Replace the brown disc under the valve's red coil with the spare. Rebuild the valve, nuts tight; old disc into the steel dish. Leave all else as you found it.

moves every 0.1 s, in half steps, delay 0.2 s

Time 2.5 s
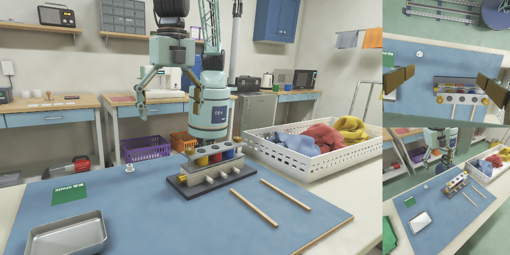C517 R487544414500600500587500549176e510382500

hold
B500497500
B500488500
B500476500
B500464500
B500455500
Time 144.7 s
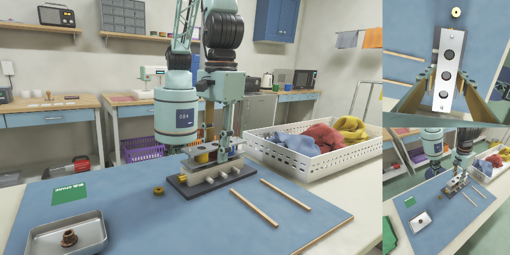C517 R523566397500600500444500583051e508386464

R500504500
hold
R500498500
hold
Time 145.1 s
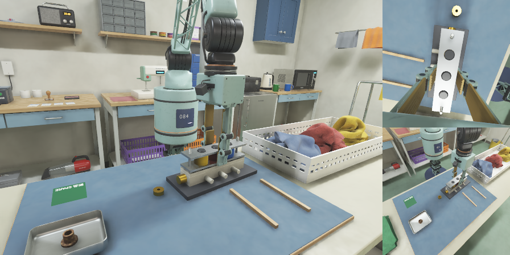C517 R523568397500600500444500583051e508387463

hold
R500500500500500500516
hold
hold
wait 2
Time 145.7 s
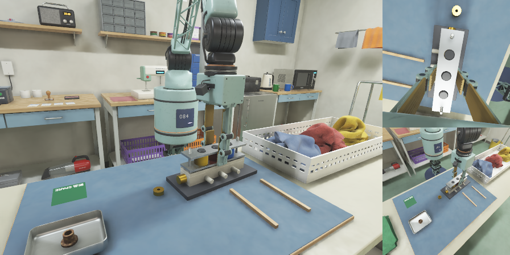C517 R523568397500600500444500583062e508387463

hold
R500494500
R500478500
R500454500
R498430501
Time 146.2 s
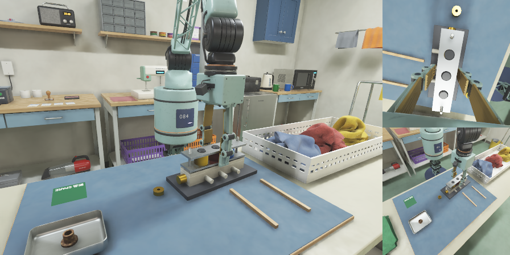C517 R523568397500600500444500583067e508387463

R500422506500496500478
R503434516501490502500
R506458534501478502500
R512482563503462500500
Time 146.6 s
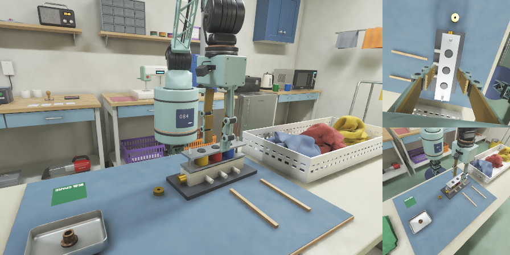C517 R523552397500600499442501581065e507376473

R513498589503448500500
R518508603501436502500
R518522603503430500500
R514548590503430500500
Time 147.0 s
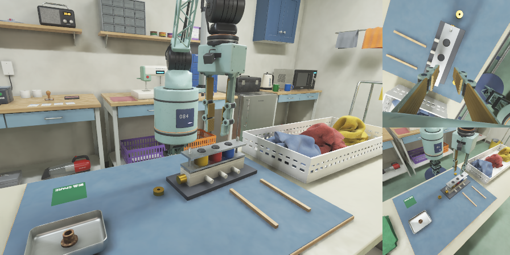C517 R525549410500600499423501564045e508370480

R510574570503434500500
R509586553504442499500
R506578534504456499500
R502560517503476500500
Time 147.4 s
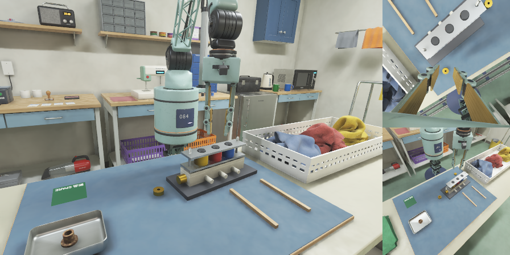C517 R528559429500600498401500516045e513369482

R501534507
hold
R500502500
hold
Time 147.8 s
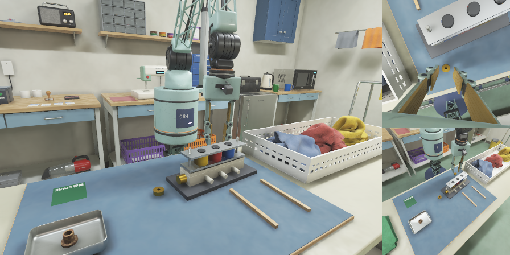C517 R529572434500600500400500495045e517377474

hold
R500512500
R500522500
R500532500
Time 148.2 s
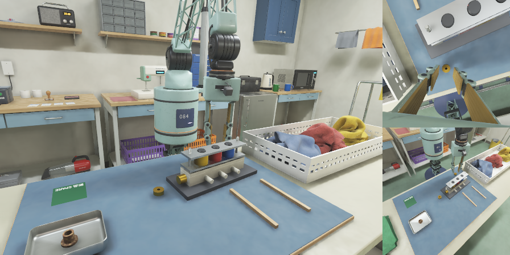C517 R529572434500600500400500495045e516377474

R501530502
R501526502
R500520500
R500512500
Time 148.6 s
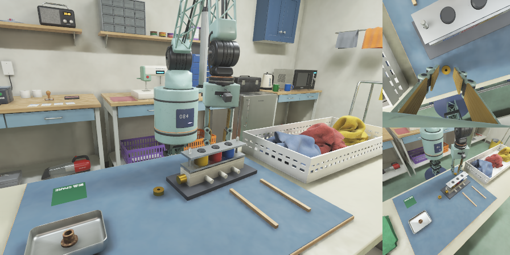C517 R529578434500600500400500495045e518382470

hold
hold
R500498500500498500479
hold
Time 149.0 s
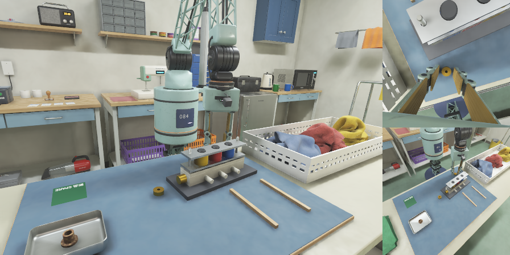C517 R529581434500600500400500495045e519384468

hold
hold
hold
hold
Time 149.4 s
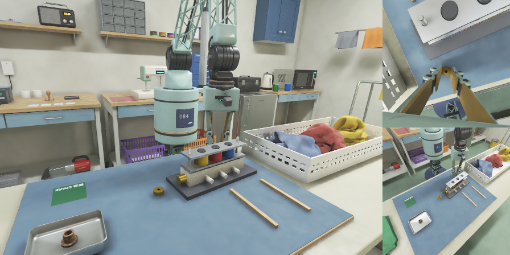C517 R529581434500600500400500494027e518384468

R498486501
R498468501
R500442500
R502424499
R500406500
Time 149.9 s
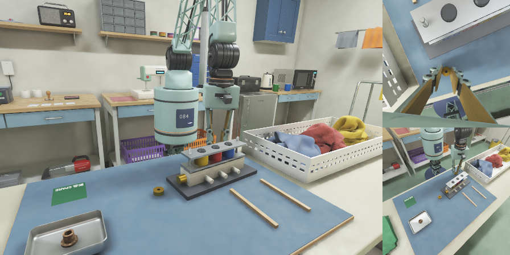C517 R529577435500600500400500494027e518381471

R499400498
R502410493
R508430485
R520456465
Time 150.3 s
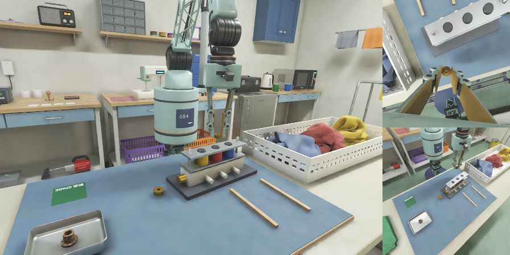C517 R529558434500600499400500494027e513368485

R530478446502498499500
R540492426
R545498417
R541500425
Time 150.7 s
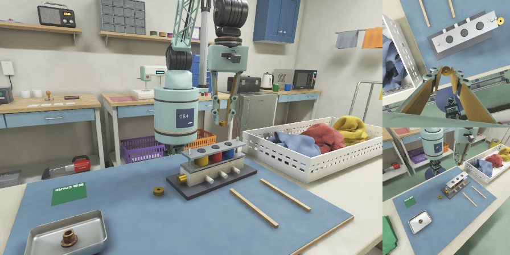C517 R534547425500600500400500493027e514365487

R533504443
R518510466
R510520484
R502514496
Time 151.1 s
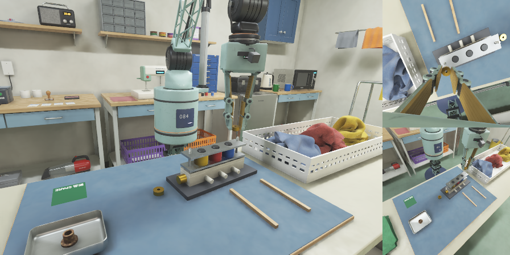C517 R542547411500600502400500493027e518372481

hold
hold
R500500500
hold
